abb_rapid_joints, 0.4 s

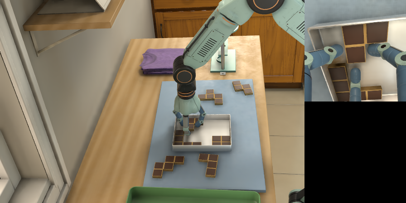R joints -7 33 102 -7 38 -140, 489 47 894, 1 -6 -100, -89 46 -4, 43, tips 0 -30 146, 26 15 147, -25 15 146. Torso joints 288. Base. Camera 201 1163 1868, 28 -76 -59, -96 -27 -12
MoveAbsJ [-7.1,33.3,102.1,-7.1,37.6,-139.7], vmax, fine, tool0;
g_MoveTo 42.7;
Set_thumb [0.0,-29.6,146.3];
Set_index [25.7,14.8,146.8];
Set_middle [-24.7,14.8,146.0];
Set_torso [287.9];
Set_base [0.0,0.0,0.0];

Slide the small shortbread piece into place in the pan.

MoveAbsJ [-6.9,28.2,108.0,-4.0,36.6,-134.9], vmax, fine, tool0;
g_MoveTo 44.0;
Set_thumb [0.0,-29.7,146.3];
Set_index [26.0,14.8,146.7];
Set_middle [-26.6,15.0,146.9];
